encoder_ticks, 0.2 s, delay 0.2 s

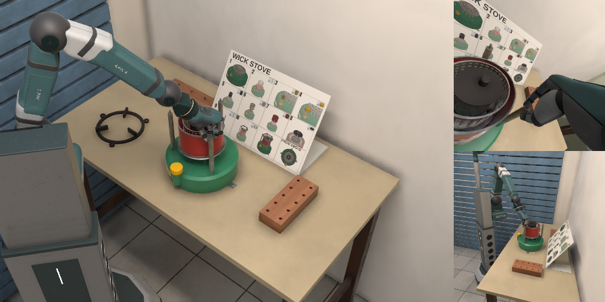R joints 88 13 124 4 0, 89 -503 235, 0 -4 -100, 3 -100 4, 2, tips 12 34 124, 17 59 125, 7 44 69. Torso joints 667. Base. Camera -1178 -327 1427, 70 -13 -70, -18 -98 0
3054,2198,3457,2094,2047,2,12,34,124,17,59,125,7,44,69,667,0,0,2048

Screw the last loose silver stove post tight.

3054,2197,3456,2094,2047,8,16,30,124,15,64,125,7,44,69,667,0,0,2048
